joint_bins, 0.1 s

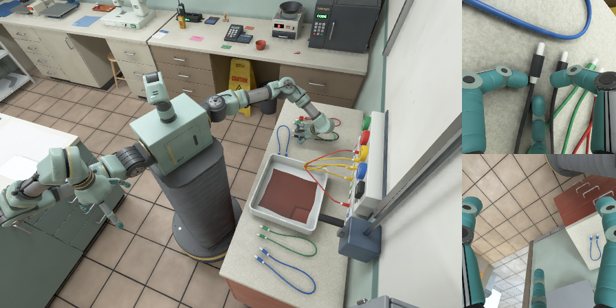R joints 165 69 -109 123 -108 160 117, 218 -344 441, 0 0 -100, 57 82 0, 142, tips 0 -82 147, 71 41 147, -71 41 147. L joints 82 77 -116 71 128 -111 23, 241 648 9, -57 6 -82, -82 9 57, 30, tips 0 23 133, 20 -12 133, -20 -12 133. Torso joints 434. Base. Camera 768 -232 1132, -50 35 -79, 65 76 -8

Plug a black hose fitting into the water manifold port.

128 128 128 128 128 128 128 255 128 128 128 128 128 128 128 128 128 125 126 128 114 146 125 139 57 128 128 128 128 128 128 128 128 128 128 128 128 128
